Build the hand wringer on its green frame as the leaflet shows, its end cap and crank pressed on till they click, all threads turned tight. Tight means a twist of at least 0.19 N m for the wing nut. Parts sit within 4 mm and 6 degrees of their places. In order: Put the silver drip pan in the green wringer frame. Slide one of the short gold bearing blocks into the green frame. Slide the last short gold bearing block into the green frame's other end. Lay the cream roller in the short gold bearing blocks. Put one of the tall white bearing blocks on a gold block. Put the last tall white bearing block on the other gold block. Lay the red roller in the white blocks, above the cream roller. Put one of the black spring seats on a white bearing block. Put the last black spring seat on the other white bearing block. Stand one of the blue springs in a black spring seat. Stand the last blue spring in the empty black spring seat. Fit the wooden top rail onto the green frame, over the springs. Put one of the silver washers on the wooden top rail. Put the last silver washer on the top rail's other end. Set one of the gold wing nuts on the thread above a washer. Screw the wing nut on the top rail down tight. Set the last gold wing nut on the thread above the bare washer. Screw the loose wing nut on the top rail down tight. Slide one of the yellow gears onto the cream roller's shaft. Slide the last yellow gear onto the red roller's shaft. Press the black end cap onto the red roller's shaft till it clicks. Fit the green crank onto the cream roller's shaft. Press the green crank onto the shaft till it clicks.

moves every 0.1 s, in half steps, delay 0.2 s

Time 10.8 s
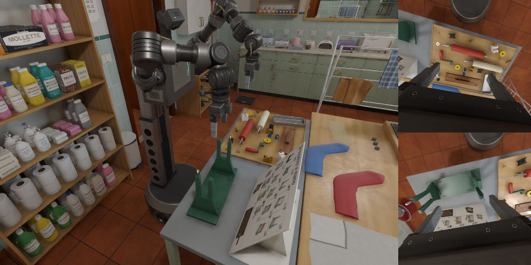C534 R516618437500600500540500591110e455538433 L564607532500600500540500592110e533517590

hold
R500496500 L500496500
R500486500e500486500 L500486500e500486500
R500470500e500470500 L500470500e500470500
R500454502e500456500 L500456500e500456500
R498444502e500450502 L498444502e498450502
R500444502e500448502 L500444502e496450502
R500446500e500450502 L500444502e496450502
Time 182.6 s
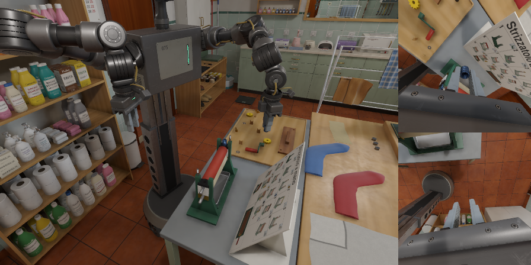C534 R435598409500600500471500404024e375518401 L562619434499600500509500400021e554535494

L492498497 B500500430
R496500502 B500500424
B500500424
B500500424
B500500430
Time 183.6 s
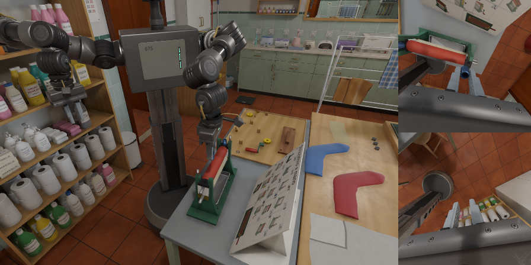C534 R377598426500600500432500427024e321518446 L502618393500600500464500407021e522535451

R506498499 L508500501
hold
R502500500
hold
hold
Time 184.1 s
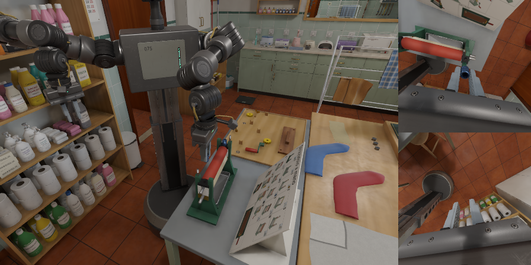C534 R377598427500600500431500428024e320518447 L501618392500600500463500407021e521535449

hold
hold
hold
L498516500
L492532497500502500500
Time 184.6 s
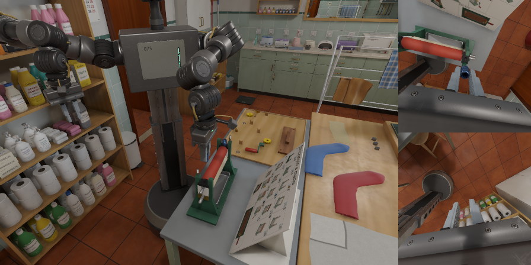C534 R377598427500600500431500428024e320518447 L501618392500600500463500407021e521535449

L492542497
L494534495
L498522500
hold
hold
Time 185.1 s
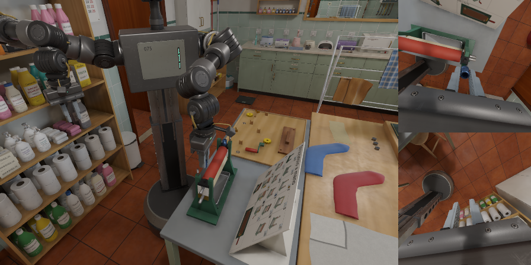C534 R376598427500600500431500428024e320518447 L500626391500600501462500408021e519540448

hold
hold
hold
hold
hold
hold
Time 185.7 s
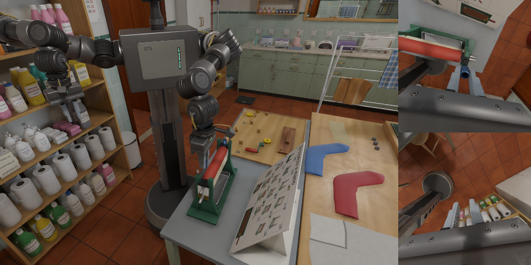C534 R376598427500600500431500428024e320518447 L500626391500600500462500408021e520540448

hold
hold
hold
L502500500
hold
hold
L500500502
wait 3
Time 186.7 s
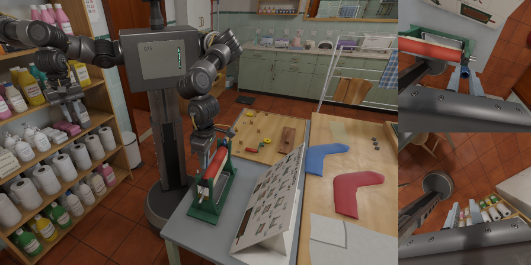C534 R376598427500600500431500428024e320518447 L500626392500600500462500408021e520540448

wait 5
L500530500
L498558500498502500500
L498574500
L498560496
L500546498
L500534500
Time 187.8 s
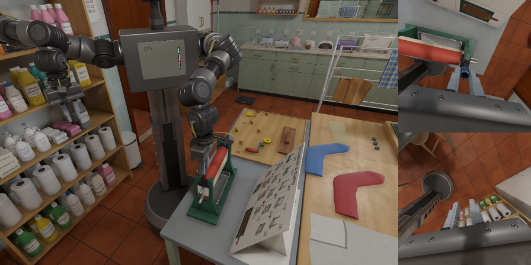C534 R376598427500600500431500428024e320518447 L500636391500600500461500408021e520548447

L500526502
L500524502
L500516500
hold
hold
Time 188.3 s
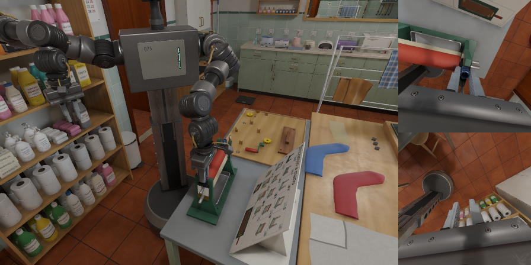C534 R376598427500600500431500428024e320518447 L500644391500600499461500408021e519553447

hold
L500502500500500500514
hold
hold
hold
hold
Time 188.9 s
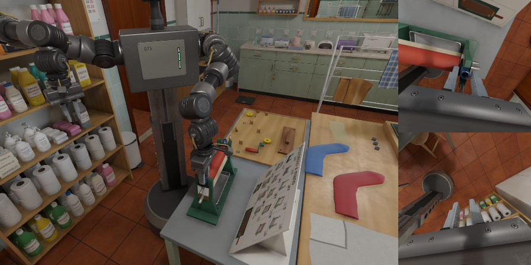C534 R376598427500600500431500428024e320518447 L500645391500600500461500408035e518553447

hold
L500486502
L500462502
L504430502500500500510
L508400505500502500500
L531400526500512500500
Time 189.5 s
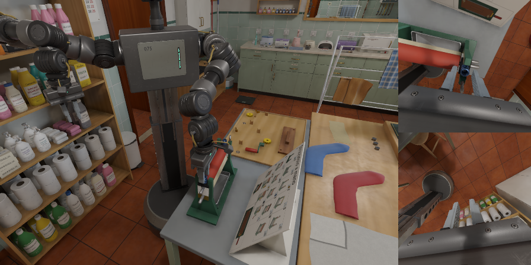C534 R377598427500600500431500428024e320518447 L500638391500600499461500408035e520548447

L568424560500526500500e613416535
L603462590502538500500
L619488602502544500500
L623508604502544500500
L621518604502544500500
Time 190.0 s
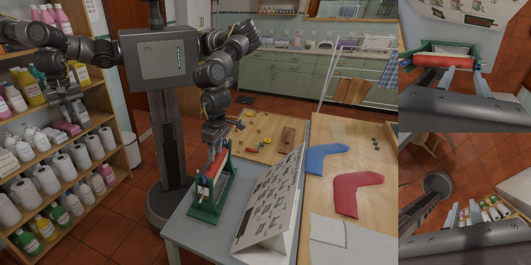C534 R376598427500600500431500428024e320518447 L516623405500600499442499419045e545532456

L617524604502544500500e624492580
L613526601502546500500e613494585
L615532603502544500500e605504588
L615534601500544500500e602524594
L617540602500544500500e603540604
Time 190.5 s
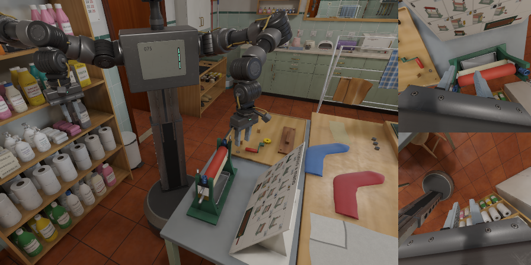C534 R376598427500600500431500428024e320518447 L544628430500600499416500445045e574530475

L616542599500544500500e596550611
L614542597502542500500e582546612
L612544599502542500500e573554619
L612544597500544498500e561550620
L612550599500544498500e551552620
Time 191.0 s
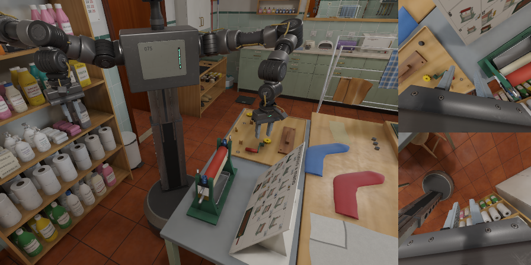C534 R377598427500600500431500428024e320518447 L572638453499600500402499478045e596541502

L610552595500542498500e538548613
L610556595500542500500e530548612
L608560595500542500500e520548605
L606564592500542500500
L599570588500538498500
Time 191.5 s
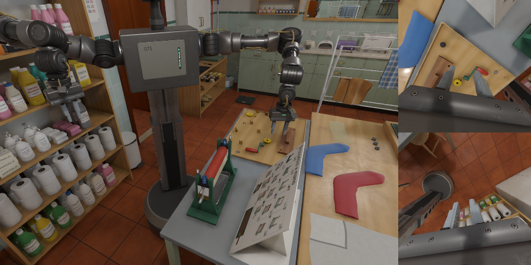C534 R377598427500600500431500428024e320518447 L598651476499600500401499513045e606553530

L592574579500536498500
L572574562500528498500
L548568540500518500500
L522546517498510500500
L507524507
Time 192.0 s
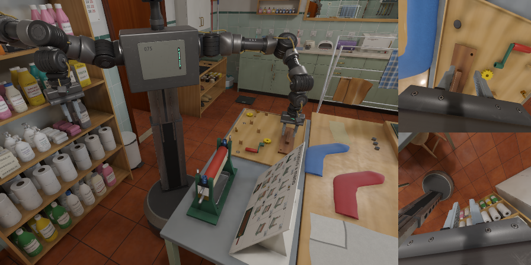C534 R377598427500600500431500428024e320518447 L618668494499600500408499538045e606560540

hold
hold
hold
hold
hold
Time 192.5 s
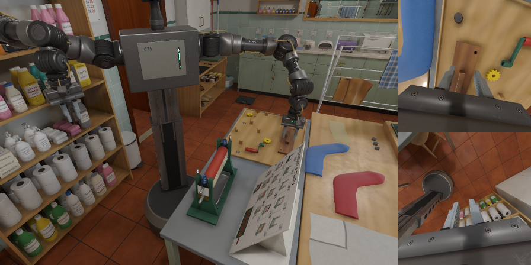C534 R376598427500600500431500428024e320518447 L619671495500600500408500540045e606561539

L500500498
L500500496
hold
hold
hold
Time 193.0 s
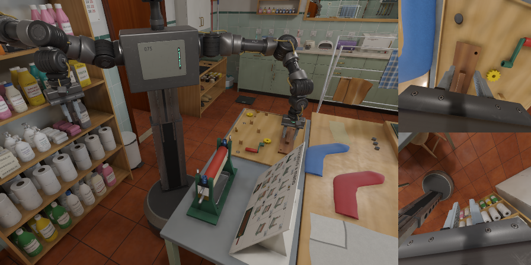C534 R377598427500600500431500428024e320518447 L619671494500600500408500540045e606561539

hold
hold
hold
hold
hold
L498500502
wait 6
L509502523
L521504547
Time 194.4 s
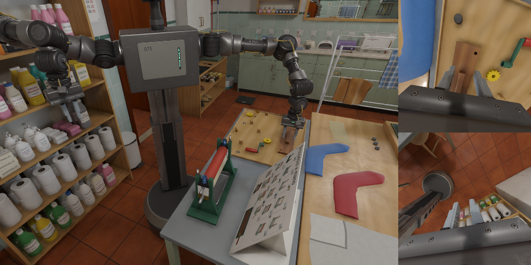C534 R377598427500600500431500428024e320518447 L619671494500600500408500540045e606561539

L530508570500502500500
L532512574500502500500e496510556
L529530566
L521546549
L511558523
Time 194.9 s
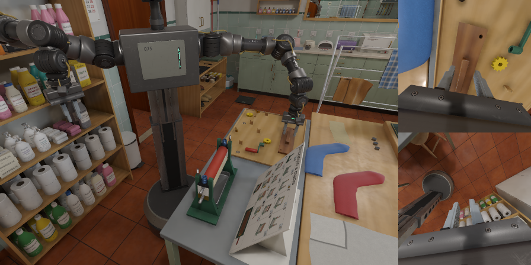C534 R377598427500600500431500428024e320518447 L625674508500600500409500541045e606563549

L503556508
L500546500
L500532500
L500518502
hold
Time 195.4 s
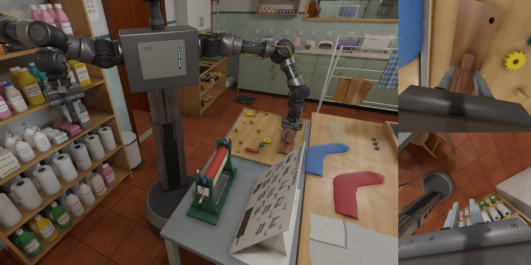C534 R377598427500600500431500428024e320518447 L626686511500600500409500541045e605568544

hold
L500498500500502500460
L500500498500502500460
L500500500500500500460
L498500500500500500470
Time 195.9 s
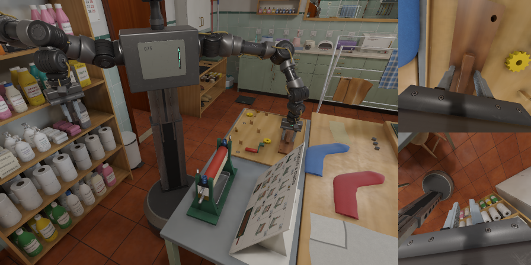C534 R377598427500600500431500428024e320518447 L626687511500600500409500542031e605568544

hold
L500500500500500500500
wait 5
L500470500
L498436500
L492398495
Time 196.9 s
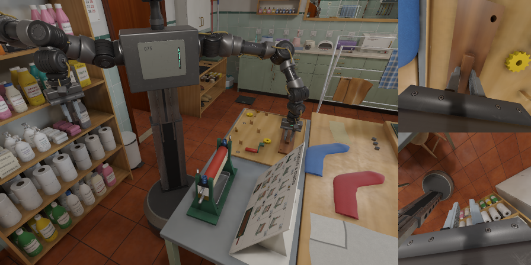C534 R377598427500600500431500428024e320518447 L626687511500600500409500541022e605568545

L481376492
L460366483
L438368475
L420380463
L409388450
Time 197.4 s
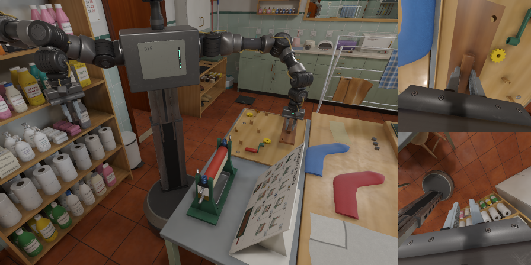C534 R377598427500600500431500428024e320518447 L621661509500600499409500541022e605559560

L405400433
L411412418502498500500
L413424398e512468397
L414436388e506450376
L410448383500500502500e495432365
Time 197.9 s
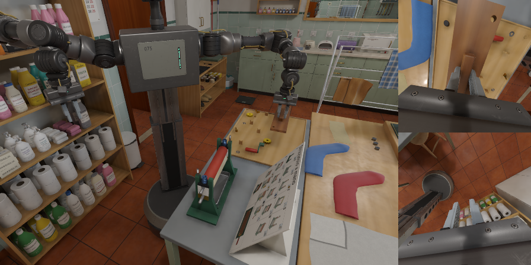C534 R377598427500600500431500428024e320518447 L600637495501600500408501540022e606554550

L404456387e482424359
L395462392e468416358
L388468401500500500500e457428360
L377474412e449446365
L370480423e442464373
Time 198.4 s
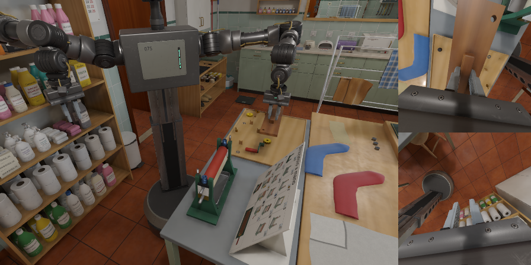C534 R377598427500600500431500428024e320518447 L578626468500600500408500540022e601537517

L362484436e433470378
L357486448
L351488463500498500500
L350490475
L348494491e406486401
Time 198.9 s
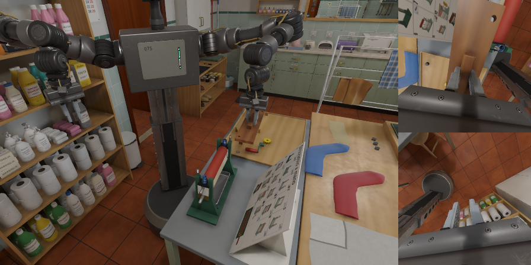C534 R377598427500600500431500428024e320518447 L546622452500600500408500540022e585530487

L351496501500500502500e401486410
L355502516e396492418
L371508524e401500429
L402516527
L439520525
